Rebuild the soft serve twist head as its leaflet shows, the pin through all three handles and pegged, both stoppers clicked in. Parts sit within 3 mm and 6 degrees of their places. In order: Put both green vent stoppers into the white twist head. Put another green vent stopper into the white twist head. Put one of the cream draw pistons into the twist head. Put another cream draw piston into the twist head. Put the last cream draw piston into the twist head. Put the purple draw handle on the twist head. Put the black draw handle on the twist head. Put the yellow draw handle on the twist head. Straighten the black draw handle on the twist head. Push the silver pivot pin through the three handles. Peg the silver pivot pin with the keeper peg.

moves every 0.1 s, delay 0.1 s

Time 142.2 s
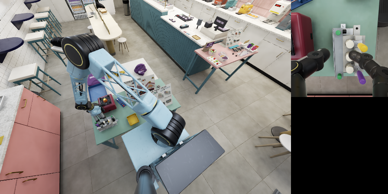C557 R397723350519597512532505405036t500469676i530619662m500529678r470624657e440555342

R520502541504518508500i500503497e514491509
R521505539503518508500i500503497
R521508538503518508500i500506494
R522511538502519509500
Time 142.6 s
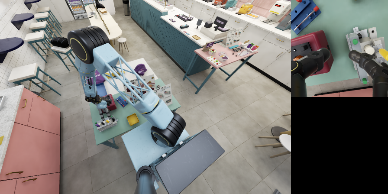C557 R405724366512599512506512401036t500469676i530617663m500529678r470624657e446552346

R521514537502518509500
R522518535502518509500
R522522532502518509500
R521526530501518509500
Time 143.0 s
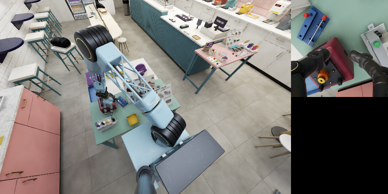C557 R414731380503599513478513403036t500469676i530619662m500529678r470624657e448553351

R520528528500518508500
R520532525500518508500
R518534522500518509500
R516537517500518509500
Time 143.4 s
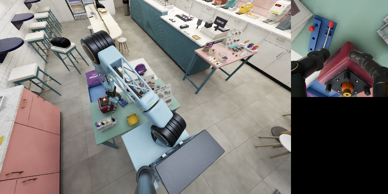C557 R422745392494599514450509414036t500469676i530619662m500529678r470624657e447564359

R515539516499518509500
R515542513499515508500e489538513
R514543511499512507500e487541510
R510538505500507504500e487537506
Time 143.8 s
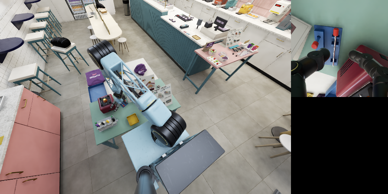C557 R428759397487598514433502426036t500469676i530619662m500529678r470624657e445575364

R507529503e491530505
R504516501e493516500
Re496506498
R500500500500500500500
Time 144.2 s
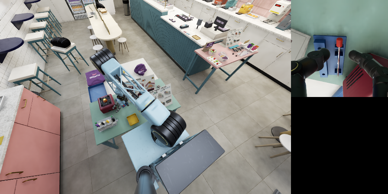C557 R430769399485598515430500429036t500469676i530619662m500529678r470624657e442587367

R500499500
hold
R500505500t500504500m500497500e496504498
R500514500t500505500m500496500e494514500
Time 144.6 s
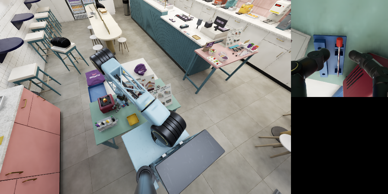C557 R430769399485598515430500429036t500469676i530619662m500529678r470624657e442587367

R500521500m500496500e493521501
R501524501500499500500t500507498i500505496m500490497r500498502e493523501
R501522501t500501500i500506495m500499500r500501500
R501517500t500504499i500505496m500495499r500499501
